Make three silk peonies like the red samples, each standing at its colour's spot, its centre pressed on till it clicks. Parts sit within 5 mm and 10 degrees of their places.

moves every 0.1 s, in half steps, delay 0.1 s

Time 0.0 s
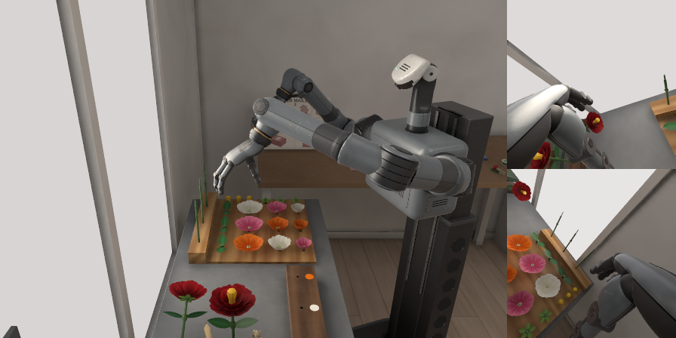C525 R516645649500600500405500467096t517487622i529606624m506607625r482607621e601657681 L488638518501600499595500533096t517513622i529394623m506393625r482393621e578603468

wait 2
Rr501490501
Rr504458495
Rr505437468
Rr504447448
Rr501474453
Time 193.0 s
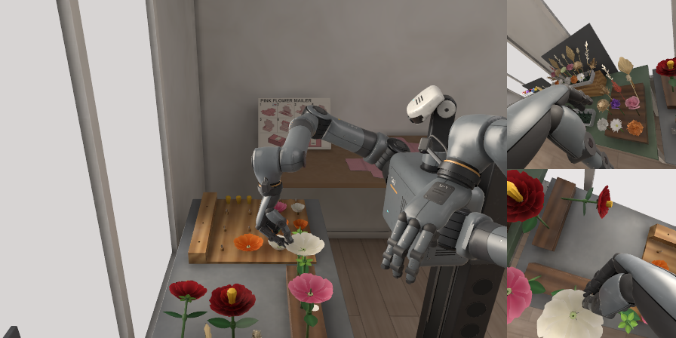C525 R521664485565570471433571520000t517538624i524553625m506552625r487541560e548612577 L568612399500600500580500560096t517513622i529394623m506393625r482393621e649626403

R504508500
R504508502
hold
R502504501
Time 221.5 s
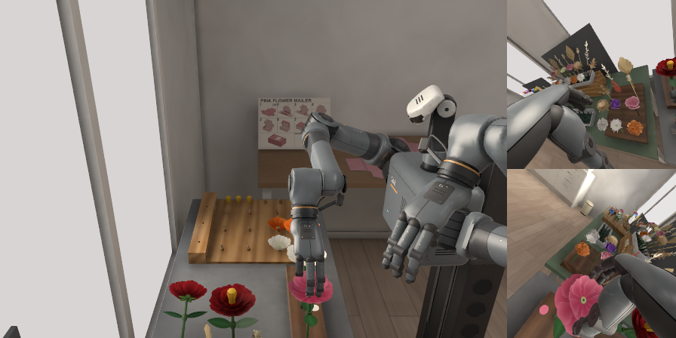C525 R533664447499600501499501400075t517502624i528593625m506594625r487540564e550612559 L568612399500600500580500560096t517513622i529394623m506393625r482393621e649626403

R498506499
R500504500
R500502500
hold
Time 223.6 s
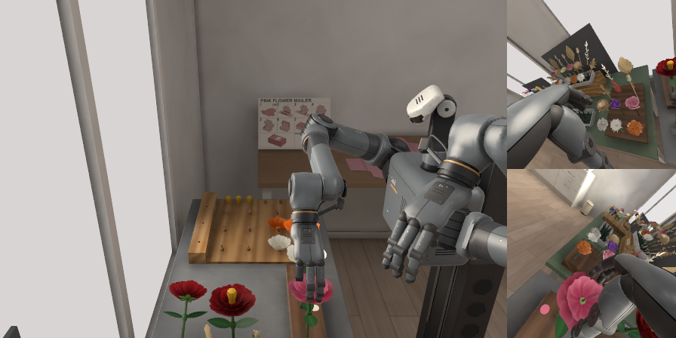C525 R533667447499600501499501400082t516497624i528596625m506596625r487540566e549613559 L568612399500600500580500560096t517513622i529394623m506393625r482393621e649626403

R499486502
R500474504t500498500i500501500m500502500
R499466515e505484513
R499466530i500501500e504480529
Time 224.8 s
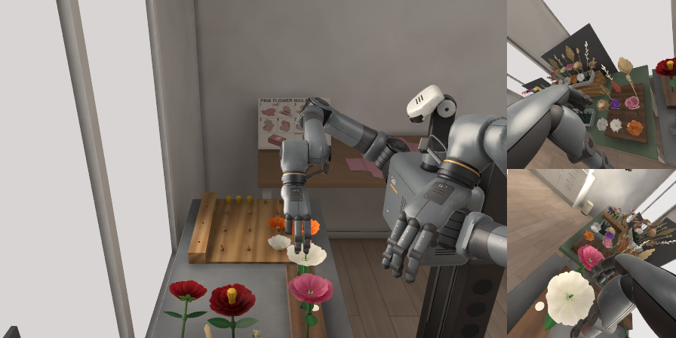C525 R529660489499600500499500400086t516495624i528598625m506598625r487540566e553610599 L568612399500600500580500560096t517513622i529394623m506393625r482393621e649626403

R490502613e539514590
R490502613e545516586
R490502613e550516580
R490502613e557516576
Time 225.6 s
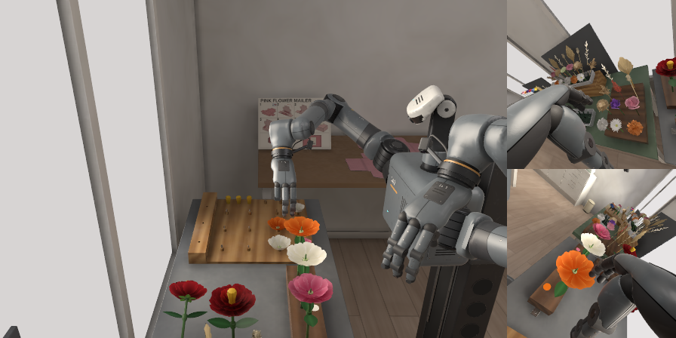C525 R525662534499600500499500400086t516495624i528598625m506598625r487540566e573616628 L568612399500600500580500560096t517513622i529394623m506393625r482393621e649626403

R491568584e542522533
R494586568
R495596553
R494600544
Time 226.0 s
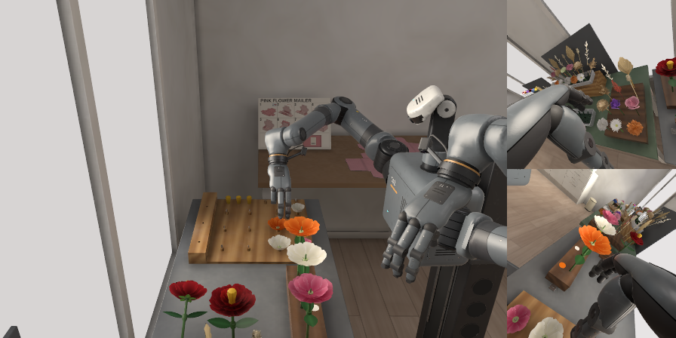C525 R523677551500600500499500400086t516495624i528598625m506598625r487540566e582621637 L568612399500600500580500560096t517513622i529394623m506393625r482393621e649626403

R497596539
R498588532
R499572526
R499554521e499508502
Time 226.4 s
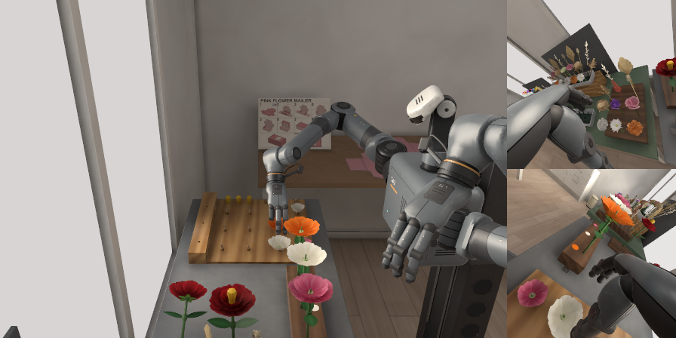C525 R523697559500600500499500400086t516495624i528598625m506598625r487540566e584627639 L568612399500600500580500560096t517513622i529394623m506393625r482393621e649626403

R498536514
R498520508
R500510504
hold
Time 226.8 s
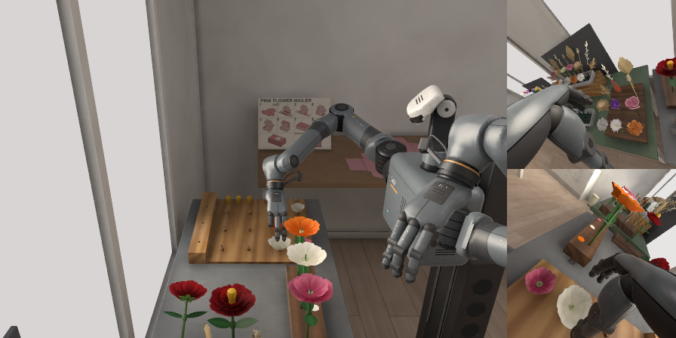C525 R522704561500600500499500400086t516495624i528598625m506598625r487540566e584628639 L568612399500600500580500560096t517513622i529394623m506393625r482393621e649626403

hold
hold
R501508498
R501518498
R500528500
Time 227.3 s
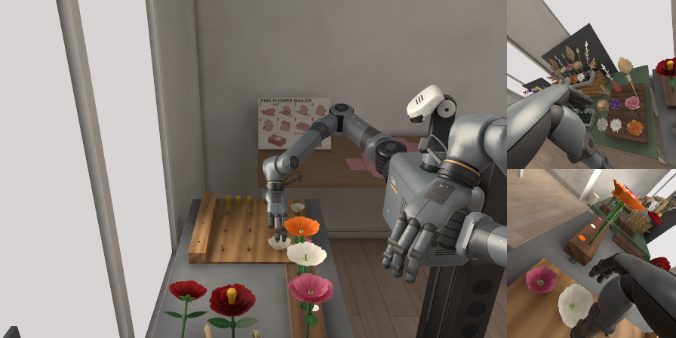C525 R522706561500600501499501400086t516495624i528598625m506598625r487540566e583629639 L568612399500600500580500560096t517513622i529394623m506393625r482393621e649626403

R499534502
R502534501
R502530501t500503500i500497500m500498500
R500524500t500505500i499494500m500496500
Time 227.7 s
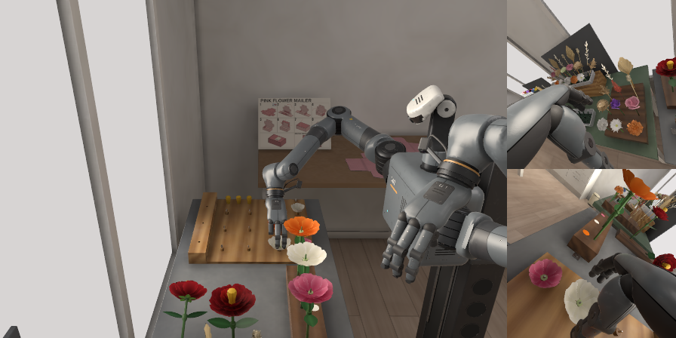C525 R523713562500600501499501400085t516496624i528597625m506598625r487540566e581632639 L568612399500600500580500560096t517513622i529394623m506393625r482393621e649626403

R500516500m500496500
R500508500t500504500i499495500m500496500
Rt500505500i500496500m500495500
Rt501500500i500499500
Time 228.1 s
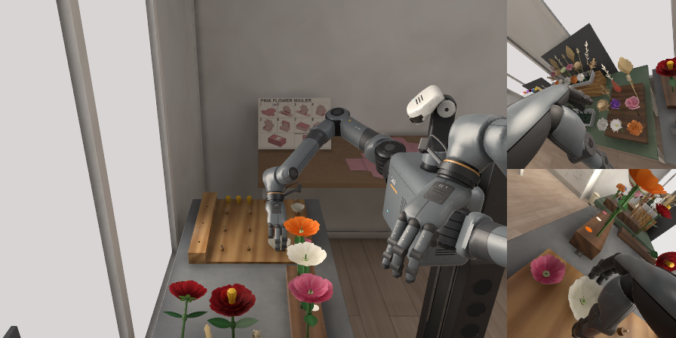C525 R522716562500600501499501400075t517500624i528592624m506593625r487540566e581633639 L568612399500600500580500560096t517513622i529394623m506393625r482393621e649626403

Rt500502500i500498500m500500499
Rt500503501r500500499
Rm500501500r500500498
hold
Rt500503500m500499500r500501498
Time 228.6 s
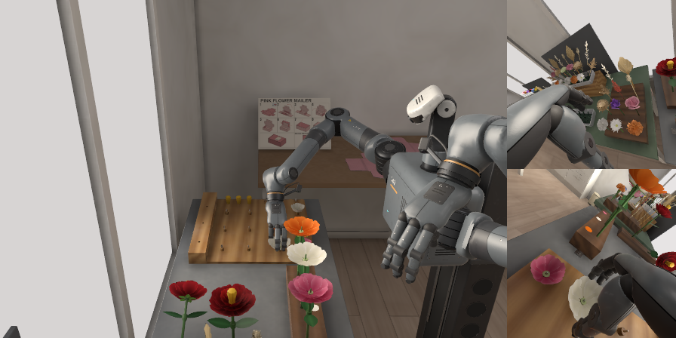C525 R522716562500600501499501400076t517500624i528591624m506594624r487540566e581633639 L568612399500600500580500560096t517513622i529394623m506393625r482393621e649626403

hold
hold
R500488500
R500472500
R501456498
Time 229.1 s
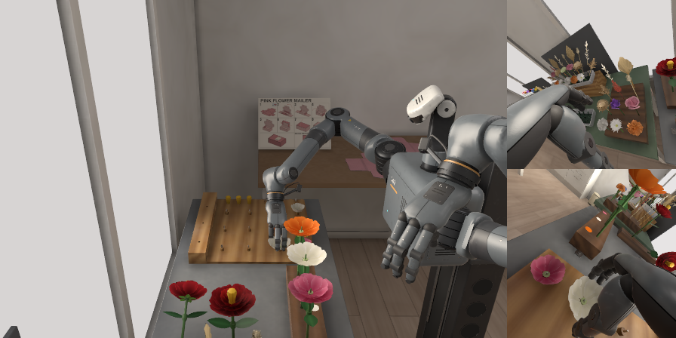C525 R522715562500600501499501400075t517500624i528591624m506593624r487541564e581632639 L568612399500600500580500560096t517513622i529394623m506393625r482393621e649626403

R499444493
R501426480e504472495
R500412467
R500402462500502500500
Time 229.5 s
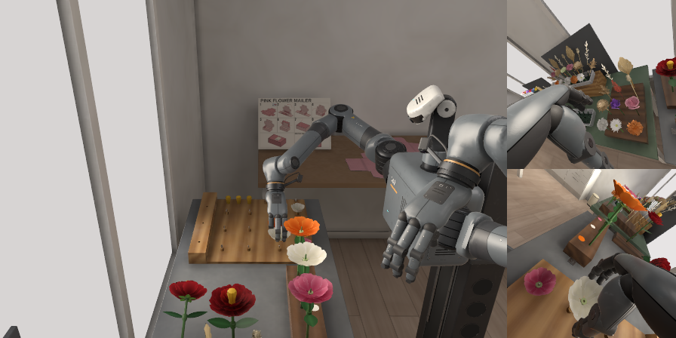C525 R522700559500600501499501400075t516500624i528591624m506593624r487541564e583627639 L568612399500600500580500560096t517513622i529394623m506393625r482393621e649626403

R501400461
R501398461500502500500
R501400461
R502400454498502499500e483470481
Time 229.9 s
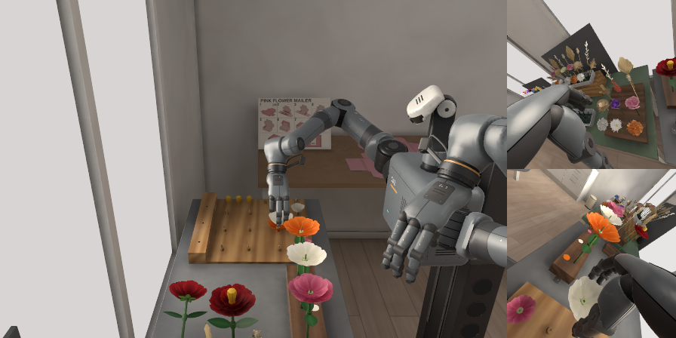C525 R523681551499600501498501400075t516500624i528591624m506593624r487541564e582623637 L568612399500600500580500560096t517513622i529394623m506393625r482393621e649626403

R502406445
R501418429500504500500
R500436416
R502458403500502500500
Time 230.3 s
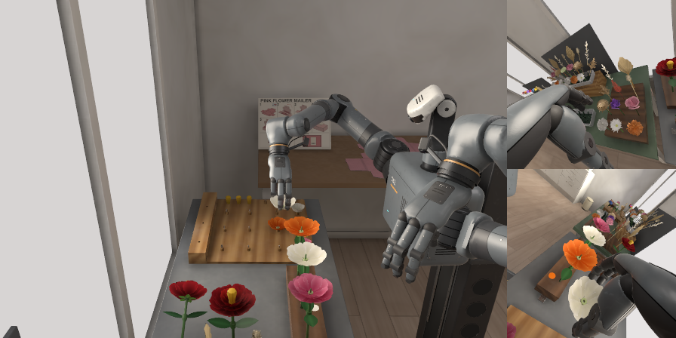C525 R523661540499600501496501400075t516500624i528591624m506593624r487541564e577617632 L568612399500600500580500560096t517513622i529394623m506393625r482393621e649626403

R501476396498502499500e445478440
R501488392e445478434
R502492390499504502500e448480428
R502496390e451482423
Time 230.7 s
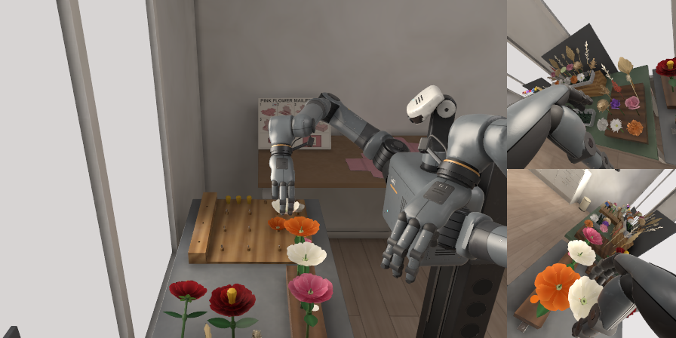C525 R523655518500600501495501400075t516500624i528591624m506593624r487541564e565613619 L568612399500600500580500560096t517513622i529394623m506393625r482393621e649626403

R503496393e457484419
R501496401497502501500e464488423
R501496410e473488427
R502496428
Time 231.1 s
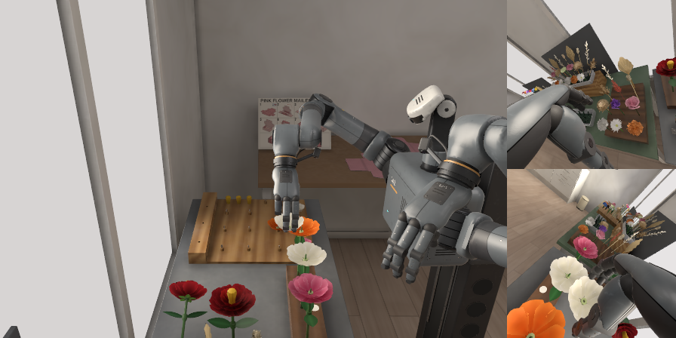C525 R524654495500600501493501400075t516500624i528591624m506593624r487541564e555609602 L568612399500600500580500560096t517513622i529394623m506393625r482393621e649626403

R500498445
R499500464
R500500478
hold
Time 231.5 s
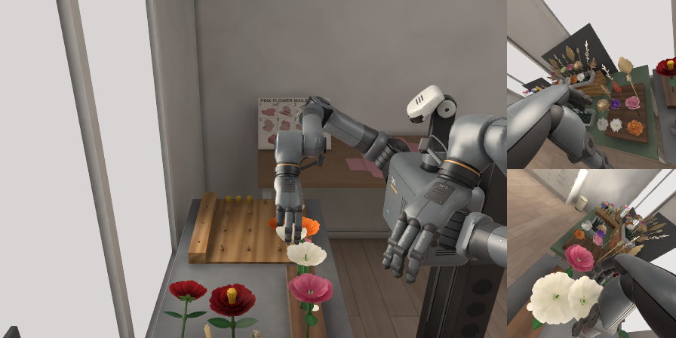C525 R524653482499600501492501400075t516500624i528591624m506593624r487541564e552608591 L568612399500600500580500560096t517513622i529394623m506393625r482393621e649626403

hold
hold
hold
hold
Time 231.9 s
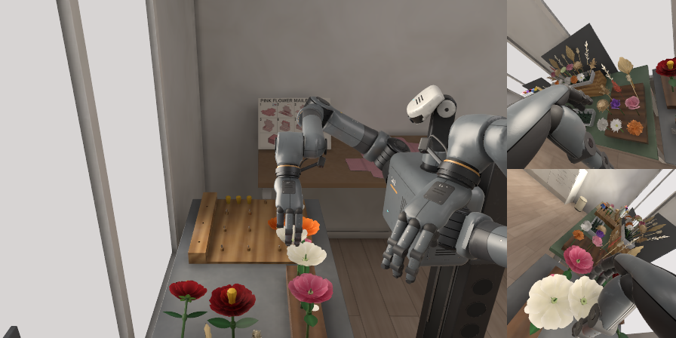C525 R524653481499600501492501400075t516500624i528591624m506593624r487541564e552608590 L568612399500600500580500560096t517513622i529394623m506393625r482393621e649626403

R510506503
R522512504
R537520507
R545526508e510490516
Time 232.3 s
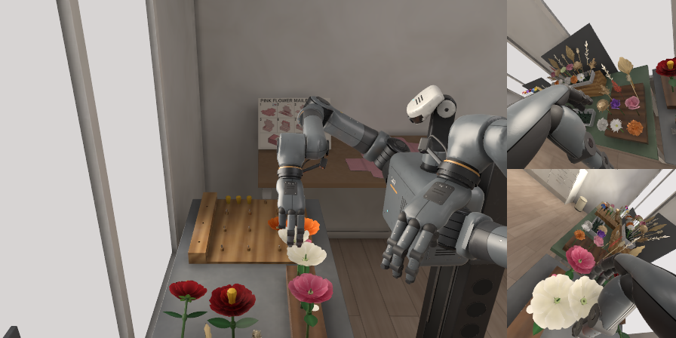C525 R526655481499600501492500400075t516500624i528591624m506593624r487541564e552608591 L568612399500600500580500560096t517513622i529394623m506393625r482393621e649626403

R541524507
R531520504
R515514501
R505512498
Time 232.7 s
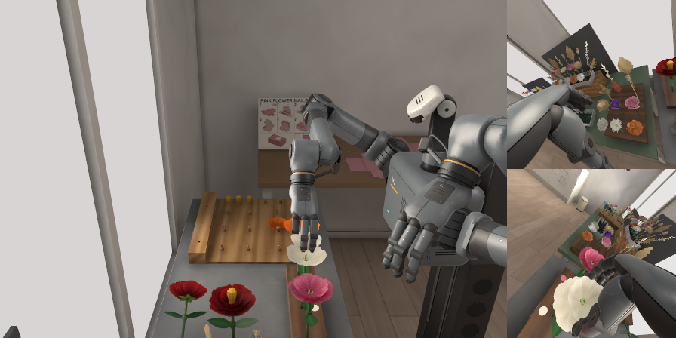C525 R535659483499600500492500400075t516500624i528591624m506593624r487541564e554606594 L568612399500600500580500560096t517513622i529394623m506393625r482393621e649626403

R499512497
R497510496
R497506496
R499504497
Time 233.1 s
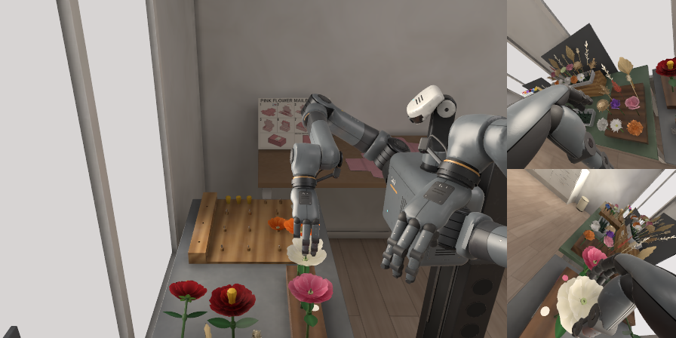C525 R535662482499600501492501400075t516500624i528591624m506593624r487541564e553607593 L568612399500600500580500560096t517513622i529394623m506393625r482393621e649626403

R499504497
R496504498
R496504498
R499504497
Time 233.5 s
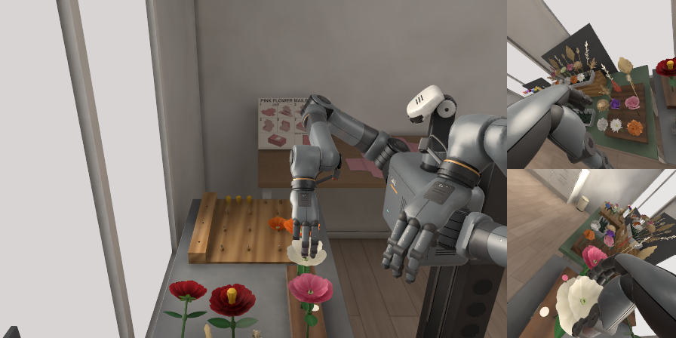C525 R535663481499600501492500400075t516500624i528591624m506593624r487541564e553608593 L568612399500600500580500560096t517513622i529394623m506393625r482393621e649626403

R499506497
R499508497
R498508499
R498506499
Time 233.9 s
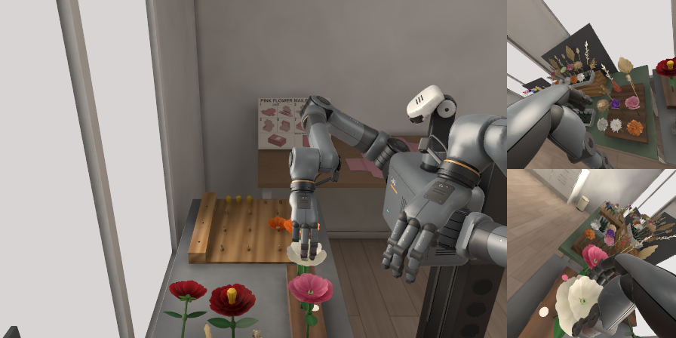C525 R534664481499600501492500400075t516500624i528591624m506593624r487541564e552608592 L568612399500600500580500560096t517513622i529394623m506393625r482393621e649626403

R498504499
hold
hold
hold
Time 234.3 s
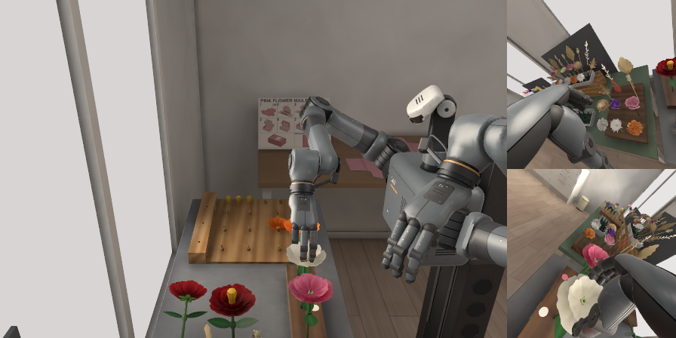C525 R534665480499600501492500400075t516500624i528591624m506593624r487541564e552609592 L568612399500600500580500560096t517513622i529394623m506393625r482393621e649626403

R501502503
R501506503
R499508502
R500506500t500502500
Rt500501500i500499500
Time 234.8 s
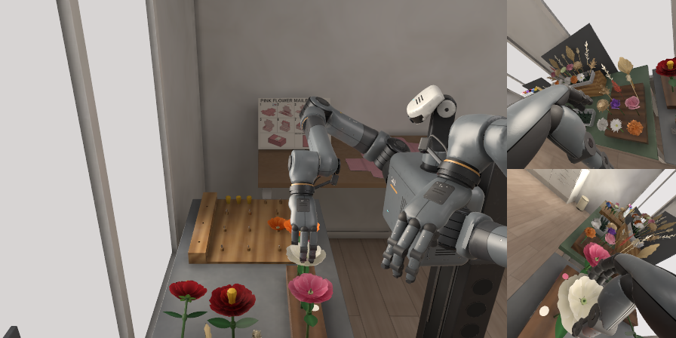C525 R534666481499600501492500400075t516500624i528591624m506593624r487541564e552609592 L568612399500600500580500560096t517513622i529394623m506393625r482393621e649626403

Rt500499500i500501500m500501500
Rt500499500i500502500m500502500
Rt500498500i500503500m500503500
Rt500497500i500503500m500503500
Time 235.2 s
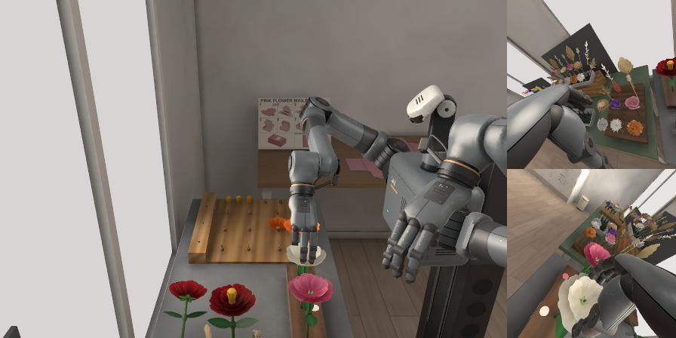C525 R534667481499600501492500400078t516499623i528593624m506594624r487541564e552609592 L568612399500600500580500560096t517513622i529394623m506393625r482393621e649626403

Rt500498500i500504500r500500501
Rr500499502
Ri500501500
Rr500499502
hold
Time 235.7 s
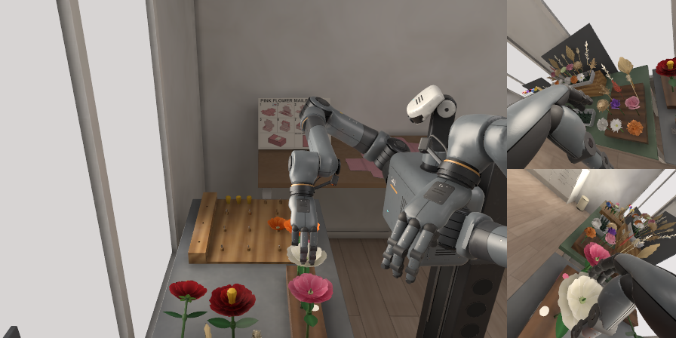C525 R534667481499600501492500400083t516497623i528596624m506597624r487540566e552609592 L568612399500600500580500560096t517513622i529394623m506393625r482393621e649626403

Rr500500501
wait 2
R500488500
R501474503t501499500i500502500m500501500e507488503
R499464515e512486512
R498466532e513492528
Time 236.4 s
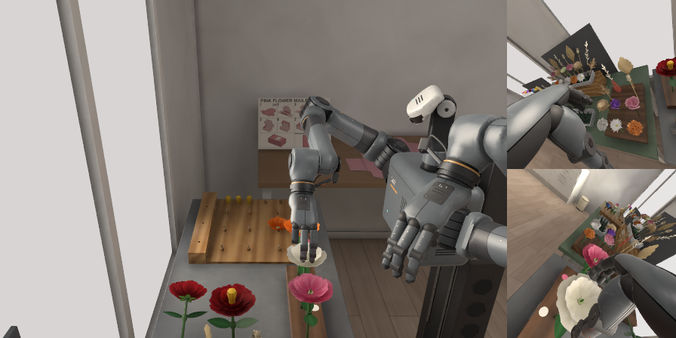C525 R534664481499600500492500400084t516497623i528597624m506597624r487540567e553608592 L568612399500600500580500560096t517513622i529394623m506393625r482393621e649626403

R496480560e519502553
R491494587500498500500e526512575
R487502605e534518585
R489504610501498498500e542520587
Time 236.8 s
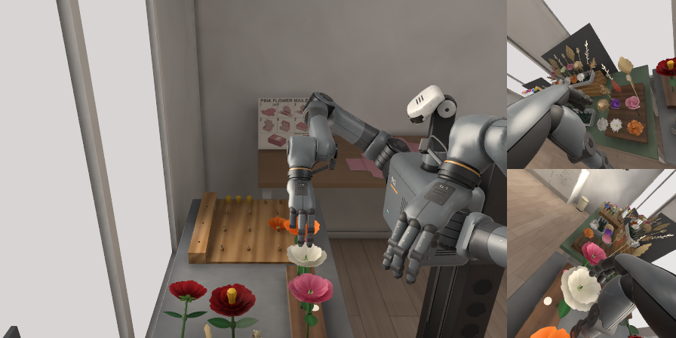C525 R532659495499600500493500400086t517496623i528598624m506598624r487540567e559609608 L568612399500600500580500560096t517513622i529394623m506393625r482393621e649626403

R490504613e550520584
R491504611503498499500e555520575
R489504610e559520571
R488504612501498498500e563518563
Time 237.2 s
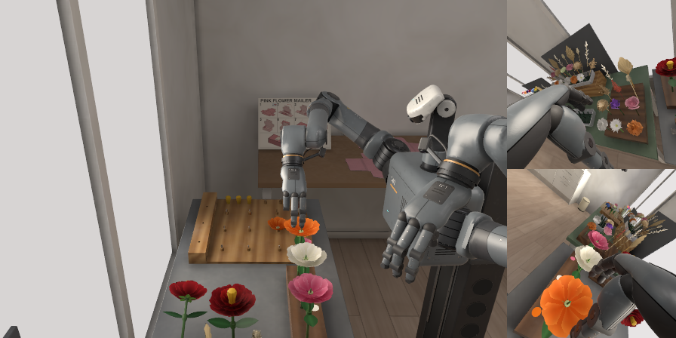C525 R530660516499600500494500400086t517496623i528598624m506598624r487540567e567612622 L568612399500600500580500560096t517513622i529394623m506393625r482393621e649626403

R488510612501496498500e564518555
R489520610e563518548
R489534606e561518540
R490546599502498501500
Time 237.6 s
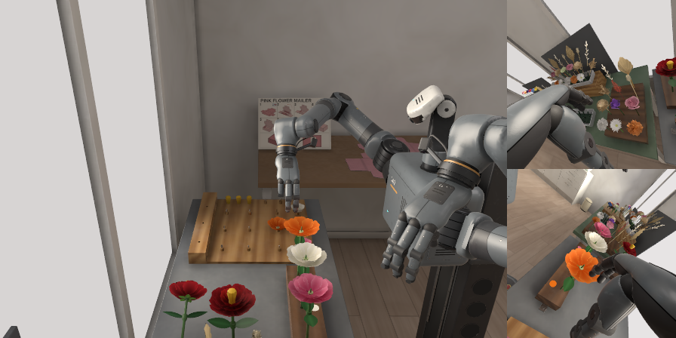C525 R528663540500600500496500400086t517496623i528598624m506598624r487540567e581616634 L568612399500600500580500560096t517513622i529394623m506393625r482393621e649626403

R491558593
R491568587503498499500
R491574584501498498500
R491574582
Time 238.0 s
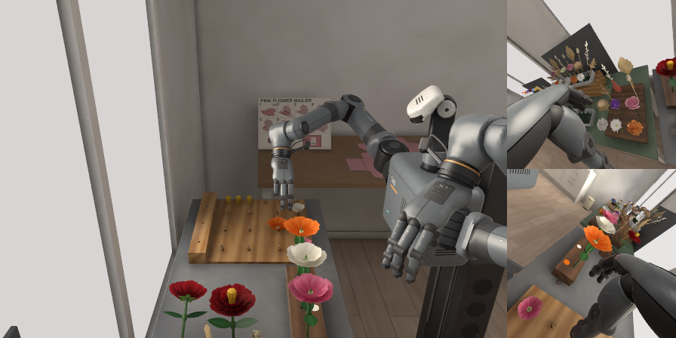C525 R526675561500600500497500400086t517496623i528598624m506598624r487540567e592620640 L568612399500600500580500560096t517513622i529394623m506393625r482393621e649626403

R492574581500498500500
R493572579
R492570576503498499500
R494564568
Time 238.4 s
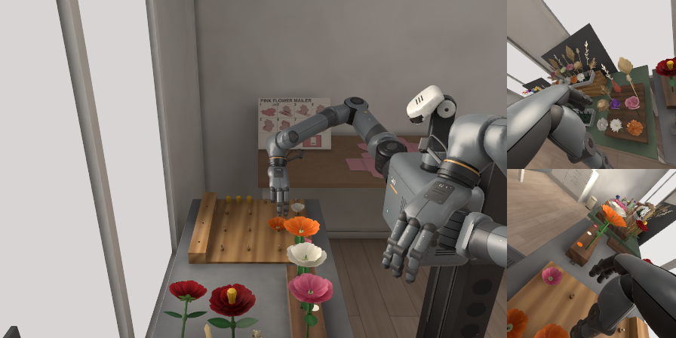C525 R524690578500600499499499400086t517496623i528598624m506598624r487540567e597624643 L568612399500600500580500560096t517513622i529394623m506393625r482393621e649626403

R494552555
R494540544
R498526528
R499514515
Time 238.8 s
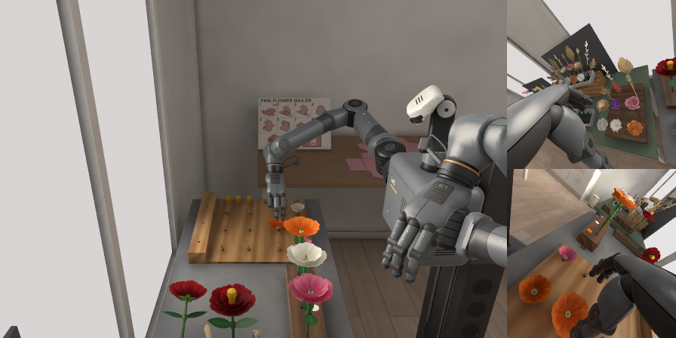C525 R523703591500600500499500400086t517496623i528598624m506598624r487540567e597626644 L568612399500600500580500560096t517513622i529394623m506393625r482393621e649626403

R501506507
R501502503
hold
hold
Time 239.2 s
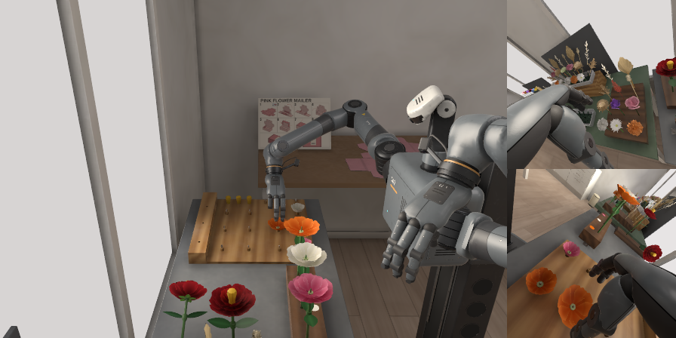C525 R523704593500600500499500400086t517496623i528598624m506598624r487540567e597626644 L568612399500600500580500560096t517513622i529394623m506393625r482393621e649626403

R500508500
R500520500
R500530500
R498532499e486504498
